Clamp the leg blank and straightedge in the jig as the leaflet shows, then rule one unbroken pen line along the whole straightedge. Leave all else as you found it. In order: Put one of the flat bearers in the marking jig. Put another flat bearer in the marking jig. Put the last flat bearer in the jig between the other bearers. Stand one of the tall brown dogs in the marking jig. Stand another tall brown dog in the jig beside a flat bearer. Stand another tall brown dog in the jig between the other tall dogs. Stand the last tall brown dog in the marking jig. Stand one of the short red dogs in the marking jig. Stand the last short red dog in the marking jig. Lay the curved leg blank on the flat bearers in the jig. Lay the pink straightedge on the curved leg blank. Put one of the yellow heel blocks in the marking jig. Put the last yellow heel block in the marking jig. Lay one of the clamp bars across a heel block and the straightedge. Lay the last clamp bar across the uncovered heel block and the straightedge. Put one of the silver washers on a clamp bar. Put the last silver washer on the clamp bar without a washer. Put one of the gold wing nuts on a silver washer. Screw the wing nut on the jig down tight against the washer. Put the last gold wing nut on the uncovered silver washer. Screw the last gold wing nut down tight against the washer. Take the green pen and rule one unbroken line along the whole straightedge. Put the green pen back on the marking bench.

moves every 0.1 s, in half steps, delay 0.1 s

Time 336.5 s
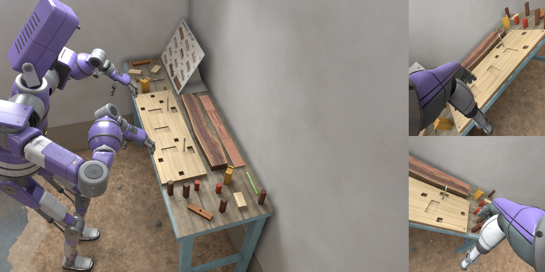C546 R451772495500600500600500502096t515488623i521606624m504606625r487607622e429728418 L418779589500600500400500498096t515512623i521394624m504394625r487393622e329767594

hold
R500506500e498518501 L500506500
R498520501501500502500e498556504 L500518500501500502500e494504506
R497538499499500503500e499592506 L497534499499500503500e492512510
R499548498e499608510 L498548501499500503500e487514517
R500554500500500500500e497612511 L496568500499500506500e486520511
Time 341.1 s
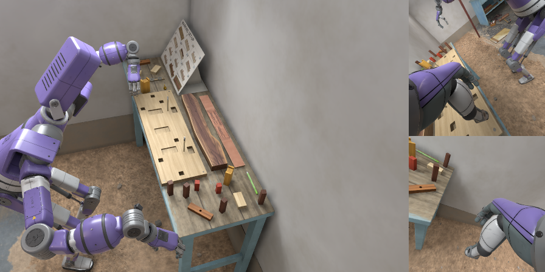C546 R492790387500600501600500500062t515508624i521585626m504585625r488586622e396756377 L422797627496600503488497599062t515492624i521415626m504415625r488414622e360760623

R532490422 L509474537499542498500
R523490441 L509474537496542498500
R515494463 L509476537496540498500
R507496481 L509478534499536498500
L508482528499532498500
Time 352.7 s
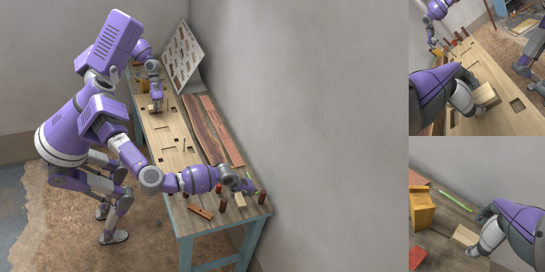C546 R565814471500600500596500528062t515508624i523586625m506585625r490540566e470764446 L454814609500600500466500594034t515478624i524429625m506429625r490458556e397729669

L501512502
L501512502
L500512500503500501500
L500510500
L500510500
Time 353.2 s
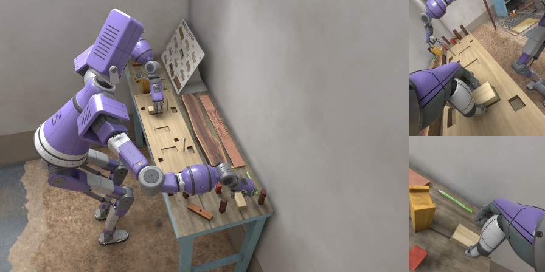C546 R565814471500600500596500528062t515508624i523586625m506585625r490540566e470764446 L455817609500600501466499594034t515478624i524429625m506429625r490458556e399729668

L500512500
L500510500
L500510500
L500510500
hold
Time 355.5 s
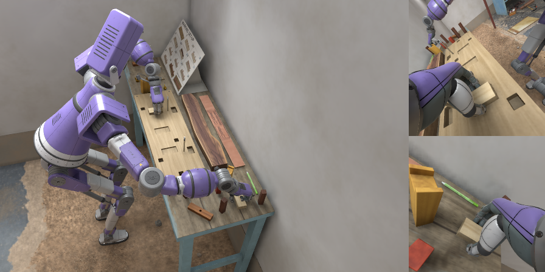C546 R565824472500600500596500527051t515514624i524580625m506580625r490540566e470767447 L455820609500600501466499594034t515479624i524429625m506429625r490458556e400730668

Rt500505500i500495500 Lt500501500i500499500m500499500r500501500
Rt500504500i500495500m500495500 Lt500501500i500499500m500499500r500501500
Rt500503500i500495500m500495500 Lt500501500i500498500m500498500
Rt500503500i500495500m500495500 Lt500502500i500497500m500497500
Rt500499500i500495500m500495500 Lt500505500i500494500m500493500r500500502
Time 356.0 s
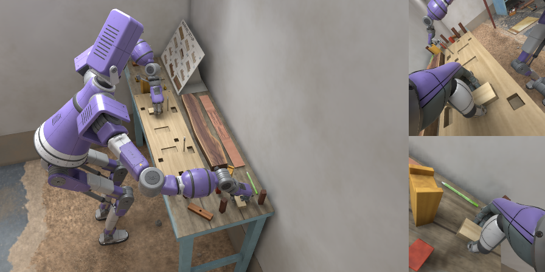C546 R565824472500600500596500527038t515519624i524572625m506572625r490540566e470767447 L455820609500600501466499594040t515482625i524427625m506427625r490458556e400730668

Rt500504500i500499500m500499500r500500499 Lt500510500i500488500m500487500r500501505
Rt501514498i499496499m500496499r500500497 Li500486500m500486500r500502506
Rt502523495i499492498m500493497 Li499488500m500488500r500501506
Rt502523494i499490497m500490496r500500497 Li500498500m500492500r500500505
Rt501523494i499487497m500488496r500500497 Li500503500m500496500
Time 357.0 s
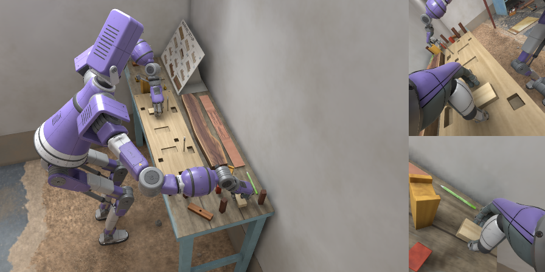C546 R565817472500600500596500528034t515521624i524571625m507571625r490541558e470765446 L455819609499600501466499594064t515492625i524414625m506411625r490460566e400730668

R490398506500494500500 L498482501m500504500
R484388512500490500500r500501498 L499464506
R473390521500484500500 L496444521500494500500
R461400529500480500500 L496430540500490500500
R446414542501472502500 L491430566500484500500
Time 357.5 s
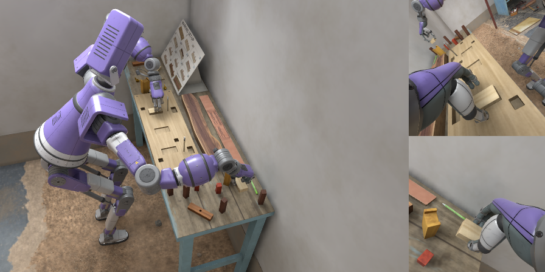C546 R559790476501600500593499538034t515521624i524571625m507571625r490542556e468757443 L454809613500600501463499593062t515492625i524414625m506415625r490460566e390729669

R434436550501464502500 L489444589500478500500
R429462556500460500500e479478480 L488462603498474501500
R429482556500460500500e476480480 L487476609498474501500
R427494557501458502500 L486490614500472500500
R426500559501458502500 L487498616503472501500
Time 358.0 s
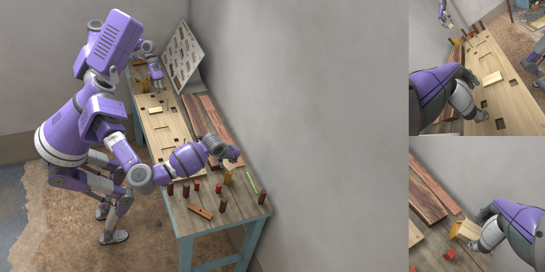C546 R542780490501600500575500567034t515521624i524571625m507571625r490542556e463752438 L451799639500600499443501582062t515492625i524414625m506415625r490460566e367746669

R426500559501460502500 L487500616503472501500
R427502557501460502500 L488500618501472502500
R427502557501458502500 L486502619501472502500
R427502557501458502500 L488502618503472501500
R428502558501460502500 L487502616503472501500
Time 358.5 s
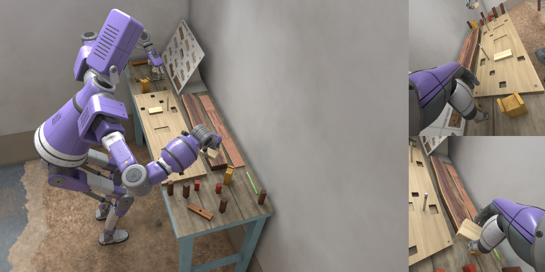C546 R523780505501600500546500589034t515521624i524571625m507571625r490542556e460751436 L448799668500600499425501566062t515492625i524414625m506415625r490460566e362757667

R428502558501460502500 L487502616503472501500
R428502558501460502500 L487504616503472501500
R427500557501460502500t503523494r500501500 L487510616501470502500
R429500556501460502500 L487522613501472502500
R429502556501460502500 L488534606503474501500e541430513
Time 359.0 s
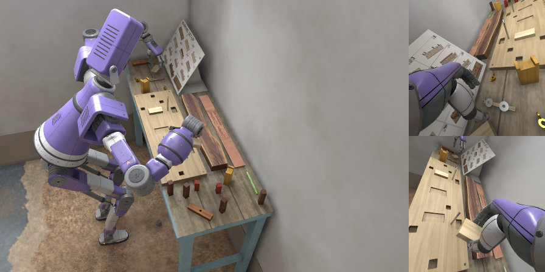C546 R504780520500600500512500599034t516521624i524571625m507571625r490543556e463754438 L445802697500600498411501546062t515492625i524414625m506415625r490460566e366748669

R429508556501460502500e528514523 L491546588504478500500e548450510
R427518557500458500500 L494556567503484501500e550476509
R430540555500462500500 L497550537502492499500e539492506
R434564552501464502500 L499542517502496499500
R447586540501472502500 L500522504
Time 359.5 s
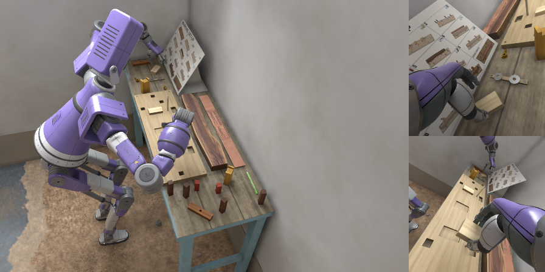C546 R486788534500600500477500597034t516521624i524571625m507571625r490543556e470760445 L443813712500600500406501535062t515492625i524414625m506415625r490460566e377742671

R461598529500478500500 L500508500
R477598516500486500500 L500500500500500500500
R487588510
R493564504500498500500
R498544501
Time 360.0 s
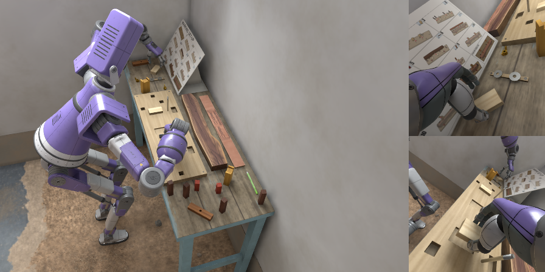C546 R480811539500600500466500594034t516521624i524571625m507571625r490543556e470769447 L443814712500600500406500534062t515492625i524414625m506415625r490460566e377742671

R500522500
hold
R500500500
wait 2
R500504500
R499508498
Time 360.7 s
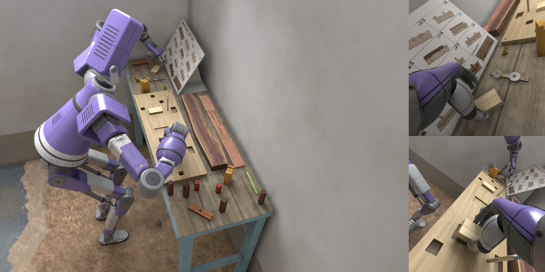C546 R480814539500600500466500594034t516521624i524571625m507571625r490543556e469770447 L443814712500600500406500534062t515492625i524414625m506415625r490460566e377742671

R499510498501500502500
R499510498
R499512498
R499512498
R499510498
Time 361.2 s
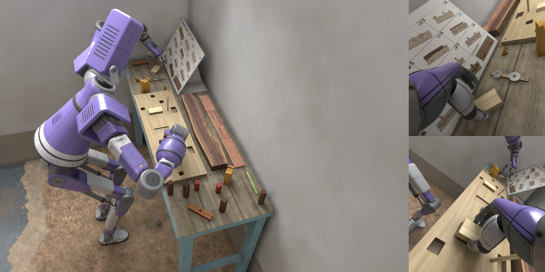C546 R480817538499600500466499594034t516521624i524571625m507571625r490543556e469771447 L443814712500600500406500534062t515492625i524414625m506415625r490460566e377742671

R500510500
R500510500
R500512500
R500510500
R500510500
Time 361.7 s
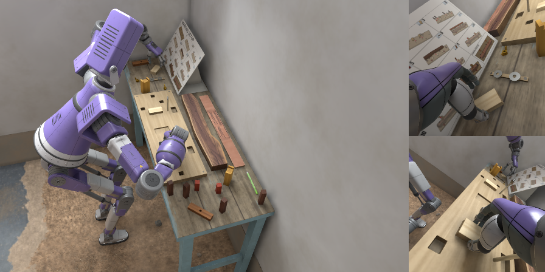C546 R480819538499600500466499594034t516521624i524571625m507571625r490543556e468772447 L443814712500600500406500534062t515492625i524414625m506415625r490460566e377742671

hold
R500500500
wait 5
L500502500i500501500
L500512500t500496500i500505500m500505500
L498524501i500505500
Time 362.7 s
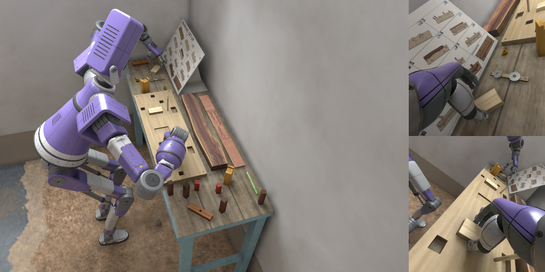C546 R480820538499600500466500594034t516521624i524571625m507571625r490543556e468772447 L443815712500600500406500534062t515492625i524415625m506415625r490460566e378742671

L498534501t500496500
Re499500498 L500538500500498500500t500494500i500503500m500502500e508518502
L500534500t500499500i500501500m500501500e510518501
L498526501e506514499
L501514502e507508500
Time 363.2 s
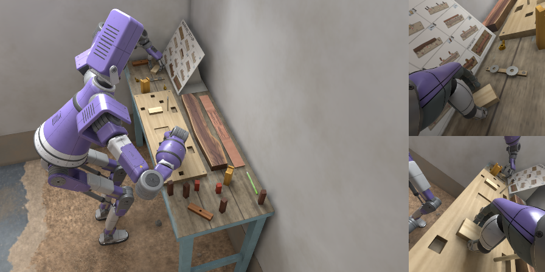C546 R480820538499600500466500594034t516521624i524571625m507571625r490543556e468772447 L443823712500600500406500533050t516486625i524420625m506420625r490460566e380745671

hold
hold
hold
Rt501518496i499491498m499492498 Lt500498500i500503500m500503500
Rt500506499i500497499m500497499 Lt500495500i500505500m500505500
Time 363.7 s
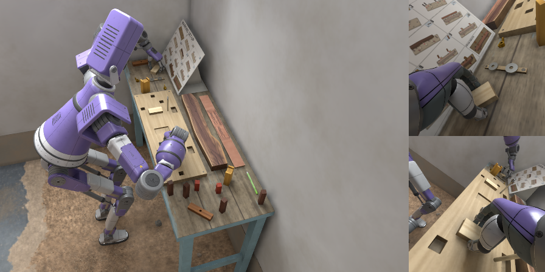C546 R480820538499600500466500594035t516521624i524571625m507571625r490543556e468772447 L443824712500600500406500533051t515487625i524421625m506421625r490460566e381746671

Rt500499500i500501500m500501500 Li500505500m500505500
Rt500499500i500501500 Lt500496500i500505500m500505500
Rt500498500i500502500m500501500 Lt500496500i500505500m500505500
Rt500498500i500502500m500502500 Lt499496500i500505500m500505500
Rt500495500i500505500m500506500r500499501 Lt499500500i500505500m500505500
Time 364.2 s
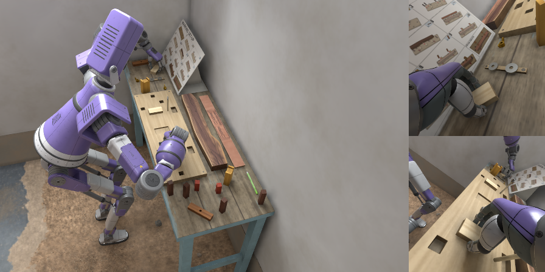C546 R480820538499600500466500594040t516519624i524574625m507573625r490543556e468772447 L443824712500600500406500533038t515481625i524429625m506428625r490460566e380746671

Rt499491500i500508500m500508500r500499505 Lt500495499i500502499m500502499
Rt499493500r500497506 Lt501485497i499504499m500505498r500500498
Rt499497500r500498507 Lt502475494i499508498m500508497r500500497
Rt500501500m499502500r500499505 L500496500i499510498m500510497r500500497
Ri499500500 L501482497t502477494i499512497m499512496r500500497
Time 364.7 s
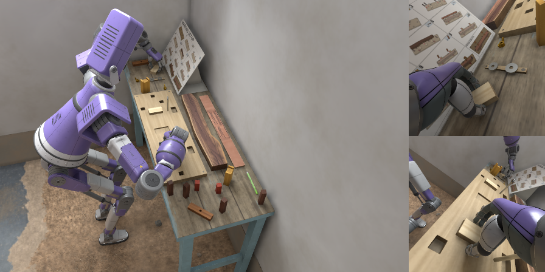C546 R480820538499600500466499594055t515511624i524581625m507581625r490540564e468772447 L443824712500600500406500533035t515479624i524429625m507429625r490460563e380746671

R500498500t500501500 L501464497r500500497e479498496
Rr500500501 L501438494500502500500r500500497e466498495
R500496500 L502418487r500500497
R500482500 L506402475500504500500
R502466496500502500500m500499500 L508396460500508500500r500499498
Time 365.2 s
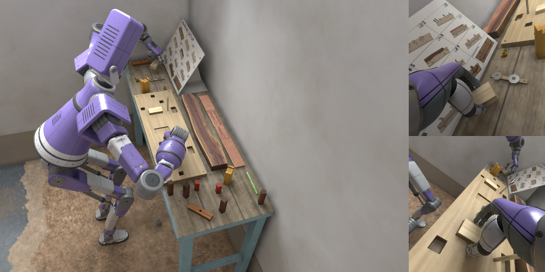C546 R480818538499600500466499594054t515512624i523581625m506582625r490540566e468771447 L444807709500600500406500535034t515479624i524430625m506429625r490460559e371745670

R509444488500504500500 L511406442500512500500
R517430478500508500500 L513420426498514501500
R534426460498518501500 L516440411498516501500r500499499
R549434442498526501500 L517456401498518501500
R561450427500532500500 L519472390500520500500
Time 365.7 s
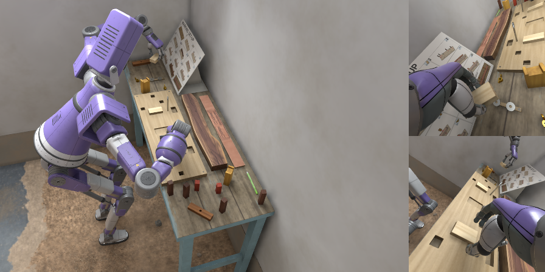C546 R486802530499600500477500597054t515512624i523581625m506581625r490540566e465762441 L447788689500600500411500547034t515479624i524430625m506429625r490458557e364750668

R566468420500534500500 L520484387500522500500r500499499
R570486415500536500500 L520496387498522501500
R572494414500536500500 L523500388497520499500
R570500415500536500500 L521500389497520499500
R570500415499536498500 L522500386497522499500
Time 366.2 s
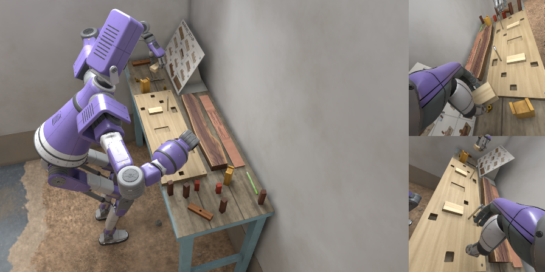C546 R503797509499600501509499600054t515512624i523581625m506581625r490540566e453748432 L452786661500600501421500562034t515479624i524430625m506429625r490457556e363751668

R570500412497538499500 L522500386498522501500
R569500413498538501500 L523502388498520501500
R570500415500536500500 L521502389497520499500
R570500415499536498500 L520502387497520499500
R568500416499536498500 L521500389499520498500e560444503
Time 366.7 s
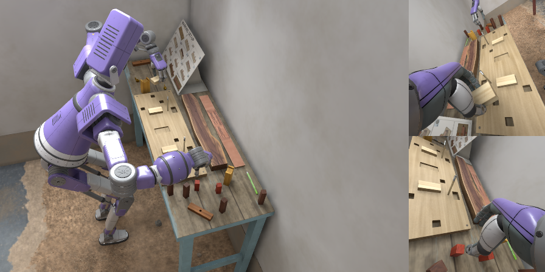C546 R521797487499600501540500591054t515512624i523581625m506581625r490540566e449744430 L457786632500600500434500575034t515479624i524430625m506429625r490457556e372739670

R572500414499538498500 L523500388499522498500
R572502414499536498500 L523502388497522499500
R570502415500536500500 L523502385497520499500
R560502426498532501500 L523506388500520500500e601446480
R553500437497528499500 L523514388500520500500
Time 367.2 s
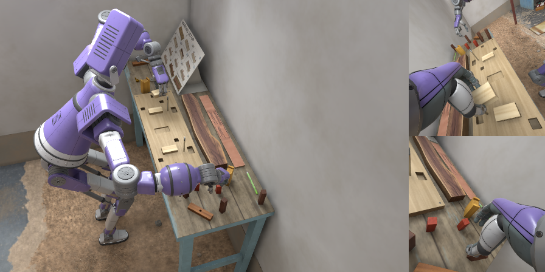C546 R538797465499600501567500574054t515512624i523581625m506581625r490540566e453748432 L462787602500600501449499586034t515479624i524430625m506429625r490457556e394723667

R538500455499520498500 L523528392497520499500
R526498470499514498500 L522540398497518499500
R512500485 L518560411497516499500
L515578425497514499500e603522461
L513586448499510498500e582554478
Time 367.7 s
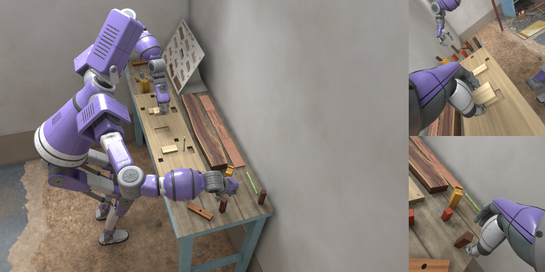C546 R544797457499600500575500566054t515512624i523581625m506581625r490540566e455751433 L466799578499600501464499593034t515479624i524430625m506429625r490457556e423718656

L509580469499506498500e556562492
L506562487e530560503
R500498500 L502542496e511548510
L502520499e502532508
Le501510502
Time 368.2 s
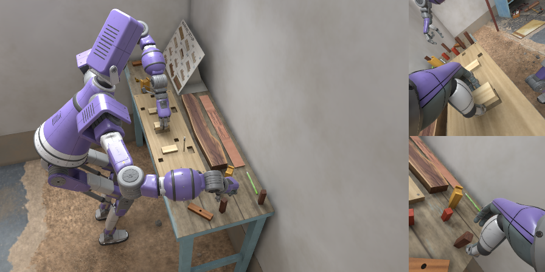C546 R544797458500600500575500566054t515512624i523581625m506581625r490540566e455751433 L467813574500600500466500594034t515479624i524430625m506429625r490457556e431731655

hold
L500500500
hold
L501506502e499508503
L503510501e498520508
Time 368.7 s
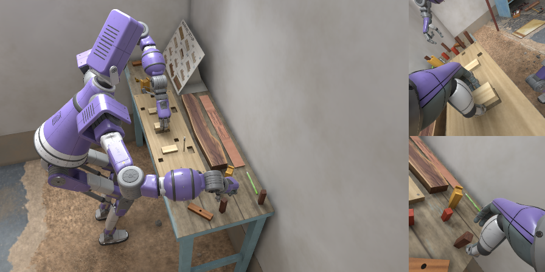C546 R544797458500600500575500566054t515512624i523581625m506581625r490540566e455751433 L467814574500600500466500594034t515479624i524430625m506429625r490457556e431731655

L503512501e498524508
L502510499e498520508
L500512500
L500510500
L500512500
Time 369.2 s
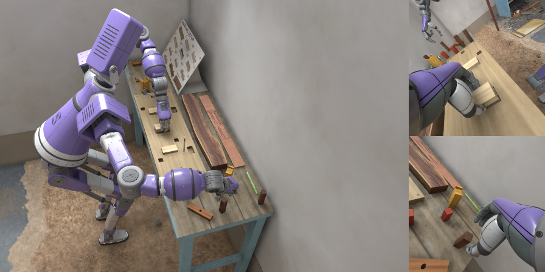C546 R544797458500600500575500566054t515512624i523581625m506581625r490540566e455751433 L467817574500600500466500594034t515479624i524430625m506429625r490457556e431736657

L500510500
L500512500
L500512500
L500510500
L500510500
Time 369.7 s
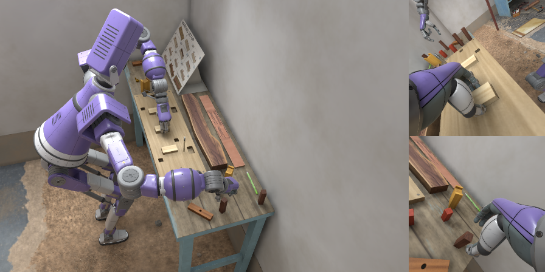C546 R544797458500600500575500566054t515512624i523581625m506581625r490540566e455751433 L467820574500600500466500594034t515479624i524429625m506429625r490457556e432738656

L500508500
L500500500
hold
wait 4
R501514502t500503500i500497500m500497500
R502530503t500505500i500492500m500495500
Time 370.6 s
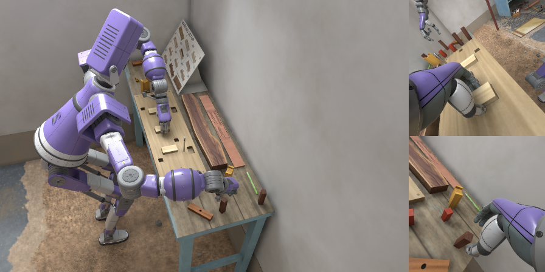C546 R544797458500600500575500566054t515512624i523581625m506581625r490540566e455751433 L467820574500600500466500594034t515479624i524430625m506430625r490457556e432738656

R502544503t500505500i500495500m500495500
R504546502t500504500i500495500m500495500
R503540501t500504500i500496500m500495500
R500530500t500504500
R498518501t499500500i501500500m501500500
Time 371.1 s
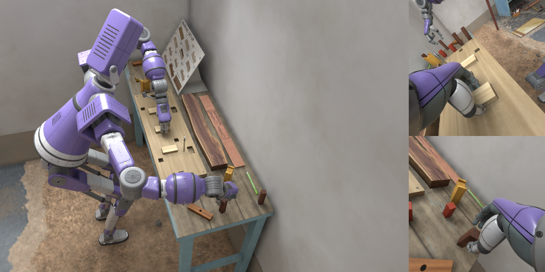C546 R545808458500600500575500566038t515519624i523572625m506573625r490540566e456753434 L467820574500600500466500594034t515479624i524430625m506430625r490457556e432738656

Rt500506499i500497499m500497499r500500499
Rt500502500i500499500m500499500r500499500
Rt500505499i500498500m500497499r500500499
Rt500501500m500498500r500500501
Rt500503500i500496500m500496500
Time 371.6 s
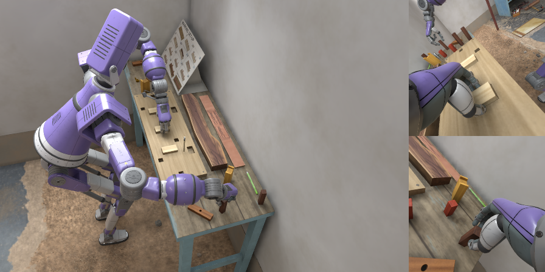C546 R545809458500600500575500566030t515524624i524570625m506569624r490540566e456753434 L467820574500600500466500594034t515479624i524430625m506430625r490457556e432738656

hold
Rt500503500i500496500m500496500
Rt500503500i500496500m500496500
Rt500503500i500496500m500496500
Rt500503500i500496500m500496500
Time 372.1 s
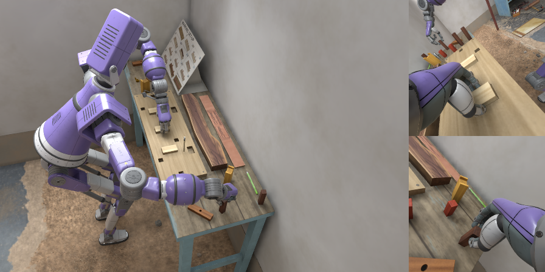C546 R545809458500600500575500566021t516528624i524564625m506564625r490540566e456753434 L467820574500600500466500594034t515479624i524430625m506430625r490457556e432738656

Rt499499500i500496500m500496500
Rt500503499i500499499m500499499r500500499
Rt501513496i499496498m500496498r500500497
Rt502522493i499493497m500493496
Rt502522493i498491497m500491496r500500497
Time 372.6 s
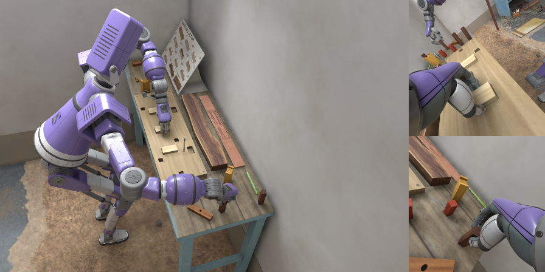C546 R545809458500600500575500566017t516530623i524562625m506562625r490540564e456753434 L467820574500600500466500594034t515479624i524430625m506430625r490457556e432738656

Ri498490497r500500497
Rm499490496r500500497
Rr500500497
Rr500501497
hold
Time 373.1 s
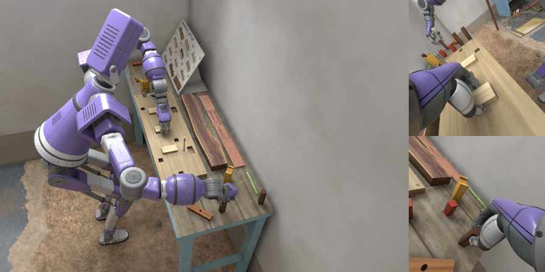C546 R545809458500600500575500566017t516530624i523562625m506562625r490540559e456753434 L467820574500600500466500594034t515479624i524430625m506430625r490457556e432738656

R500496500r500501498 Lt501483496i499509498m500509497
R500482500 Lt500494499i499503499m500503499
R497464502500498500500r500501498 L500498500t500501500i500499500m500499500
R488442512500492500500 Lt500501500i500499500m500499500
R478428521500484500500 L500496500t500501500i500498500m500498500
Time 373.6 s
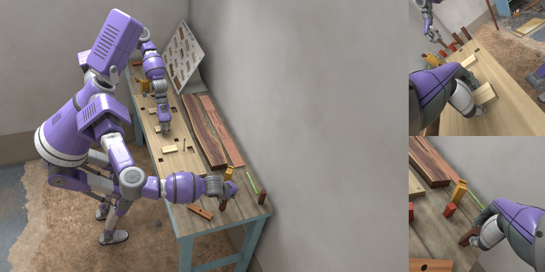C546 R544803459500600500573500568017t516530624i523562625m506562625r490542556e455752433 L468820574500600500466500594038t515481624i524428625m506428625r490457556e432738656

R463428535502472499500 L498482501t500502500i500498500m500498500
R450444545500464500500 L499464503t500505500i500494500m500494500r500501502
R444464551500460500500 L500440504500498500500t500506500i500492500m500492500r500501505
R441478553501460502500 L500420507500496500500r500503506
R443492552501460502500 L498406515500492500500r500502506
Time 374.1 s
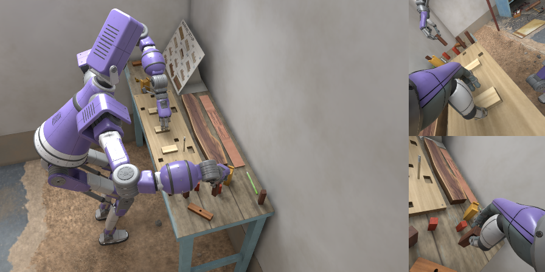C546 R532790470500600500550500587017t516530624i523562625m506562625r490542556e451746431 L467808575500600500465500594052t515487624i524420625m506420625r490459560e428731657

R443498552501460502500 L497396525500488500500r500501505
R443500552501460502500 L496402543500480500500e426472529
R443500552501460502500 L493412558500472500500r500500502e414482532
R445500552500460500500 L492434571498466501500
R444500553500460500500 L491454578500464500500
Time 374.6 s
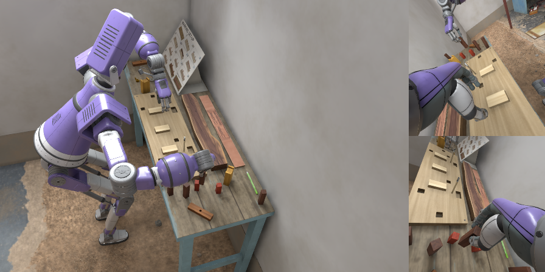C546 R517789484500600500516500599017t516530624i523562625m506562625r490542556e450744431 L466785587501600499446501584054t515488624i524419625m506419625r490460566e408724664

R444502551500460500500t501520494r500501500 L490478579501462502500
R444504551501460502500 L493490580501462502500
R445508552501460502500 L491498581501460502500
R445512552501462502500 L491500581500460500500
R450522545501466502500 L491500581500462500500
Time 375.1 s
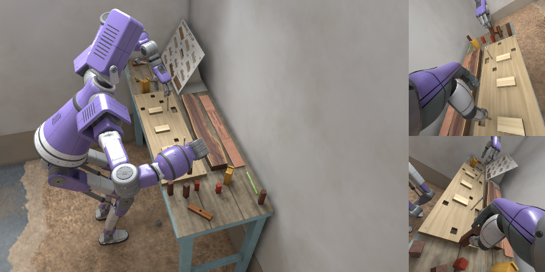C546 R503791497500600500481500598017t516530624i523562625m506562625r490543556e452747432 L464782607500600499421501561054t515488624i524419625m506419625r490460566e388729669

R457532538500470500500 L492500582502462499500
R472536527500480500500 L492500582503460501500
R485532514500490500500 L491500581501460502500
R495520503 L491500581500462500500
L493500580502462499500
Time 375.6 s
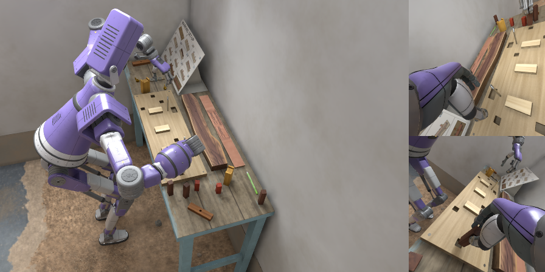C546 R497798503500600500466500594017t516530624i523562625m506562625r490543556e454750433 L462782628500600499405501531054t515488624i524419625m506419625r490460566e373740670

L492500582503460501500
L492500582501460502500
L491500581500462500500
L491500578502462499500
L491500581502460499500
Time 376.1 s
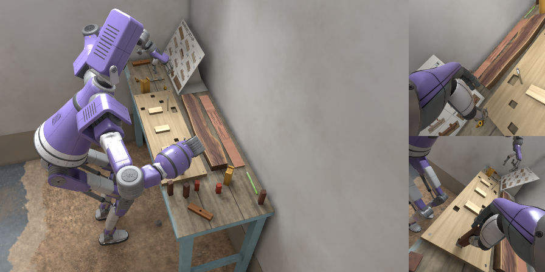C546 R497798503500600500466500594017t516530624i523562625m506562625r490543556e454750433 L460782649501600500400501496054t515488624i524419625m506419625r490460566e364748669

L491500578501462502500
L493500572501466502500
L494500560502472499500
L495500545502478499500
L496498528500486500500
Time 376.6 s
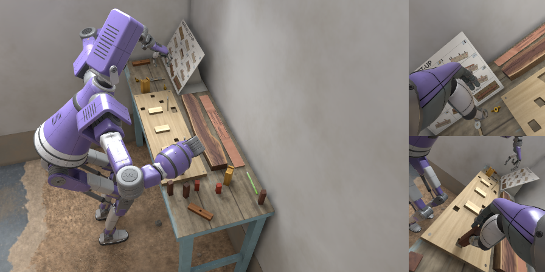C546 R497798503500600500466500594017t516530624i523562625m506562625r490543556e454750433 L458782666501600500405501469054t515488624i524419625m506419625r490460566e362751668

L499500514501492502500
L500500504
hold
hold
R501500502500498500500
R501504502
